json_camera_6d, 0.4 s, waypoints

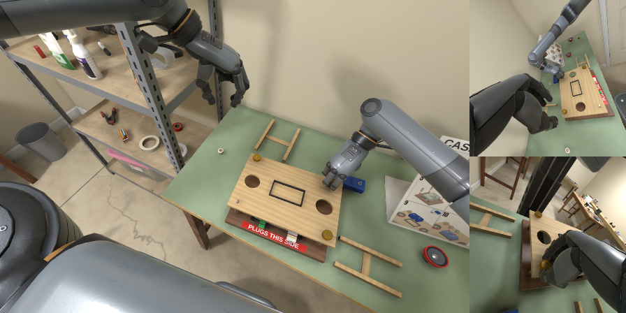R 311 79 647, 1 61 79, -81 47 -35, 17, tips 17 29 123, 25 64 124, 6 61 123, -13 41 64. L -26 -128 465, 0 60 80, -100 0 0, 32, tips 17 -22 123, 26 -71 125, 6 -71 125, -13 -40 66. Base. Camera 1493, 0 -60 -80
{"right": {"position": [0.311, 0.079, 0.647], "rotation": [0.583, 0.642, -0.499, -0.813, 0.466, -0.350], "gripper": 0.017, "thumb": [0.017, 0.029, 0.123], "index": [0.025, 0.064, 0.124], "middle": [0.006, 0.061, 0.123], "ring": [-0.013, 0.041, 0.064]}, "left": {"position": [-0.026, -0.128, 0.465], "rotation": [0.003, 0.798, -0.603, -1.000, 0.000, -0.005], "gripper": 0.032, "thumb": [0.017, -0.022, 0.123], "index": [0.026, -0.071, 0.125], "middle": [0.006, -0.071, 0.125], "ring": [-0.013, -0.040, 0.066]}, "base": [0.000, 0.000, 0.000]}

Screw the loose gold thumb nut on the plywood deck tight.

{"right": {"position": [0.312, 0.079, 0.648], "rotation": [-0.090, 0.790, -0.607, -0.996, -0.066, 0.062], "gripper": 0.002, "thumb": [0.019, 0.047, 0.117], "index": [0.024, 0.054, 0.121], "middle": [0.006, 0.057, 0.121], "ring": [-0.013, 0.041, 0.059]}, "left": {"position": [-0.027, -0.127, 0.464], "rotation": [0.003, 0.798, -0.603, -1.000, 0.000, -0.004], "gripper": 0.033, "thumb": [0.017, -0.022, 0.123], "index": [0.026, -0.071, 0.125], "middle": [0.006, -0.071, 0.124], "ring": [-0.013, -0.040, 0.066]}, "base": [0.000, 0.000, 0.000]}
